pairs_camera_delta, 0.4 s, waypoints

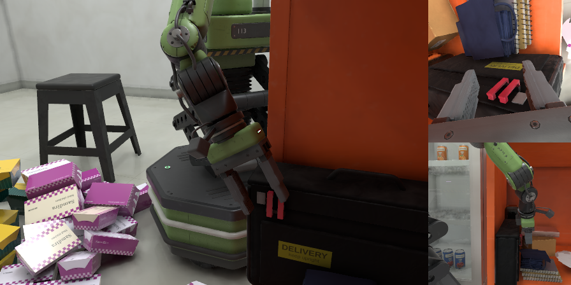R 84 96 579, 47 88 4, -79 39 47, 58. Camera 538, -3 -93 -36

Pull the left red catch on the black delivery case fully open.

position x=+16 y=+9 z=+15 rotation rx=+2.5 ry=-1.2 rz=-0.8
